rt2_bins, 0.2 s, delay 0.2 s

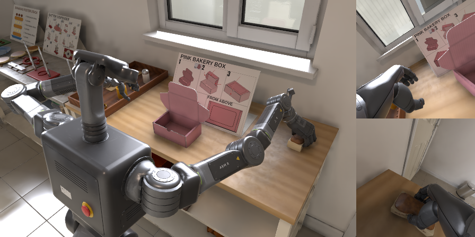R 754 -390 24, 29 2 -96, 8 -100 0, 31, tips 16 21 124, 21 67 125, 4 67 125, -13 65 122, -28 66 110. L 485 331 152, 31 -14 -94, -95 -4 -31, 48, tips 14 -15 124, 21 -78 125, 4 -78 125, -12 -78 122, -27 -81 109. Base. Camera -248 -557 826, 61 52 -60, 61 -79 -6

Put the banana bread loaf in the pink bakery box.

0 128 128 137 128 128 128 203 128 127 128 128 129 128 128 128 128 128 128 128 128 128 128 128 128 128 128 128 128 127 128 128 128 128 128 128 128 128 128 128 128 128 128 128 128 128 128 128
